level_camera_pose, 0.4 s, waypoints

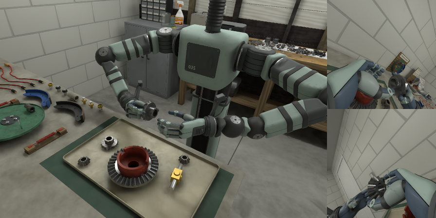R -29 366 542, 83 -15 -54, -56 -33 -76, 39, tips 12 4 104, 13 75 106, 5 38 53, -9 35 47. L 26 363 506, -84 0 55, 55 1 84, 47, tips 13 -10 105, 18 -69 106, 3 -69 105, -10 -70 102. Base. Camera 572, 3 55 84, 100 -5 0
R493591385583485446444467424039t500500500i500500500m500500500r500500500 L507591376416500555555501584047t500500500i500500500m500500500r500500500 B500500500

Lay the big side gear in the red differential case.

R493591385583485446444467424025t503522498i501480499 L509591375416500555555500584047
